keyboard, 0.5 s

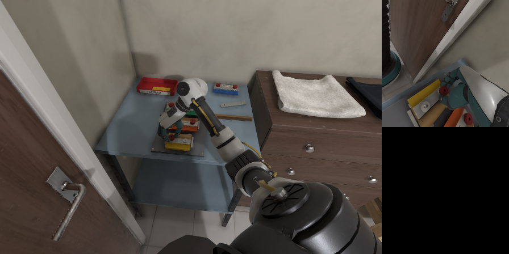R -68 554 484, 1 100 0, -93 1 -36, 18, tips 14 30 124, 24 63 125, 6 63 125, -9 40 64, -21 39 58. Base. Head -39 44. Camera 611, 1 72 70, 100 -2 0

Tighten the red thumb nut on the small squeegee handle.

> d1 r1 e56 x15 thumb 0 1 -1 ring 0 0 -5 little 0 0 -4
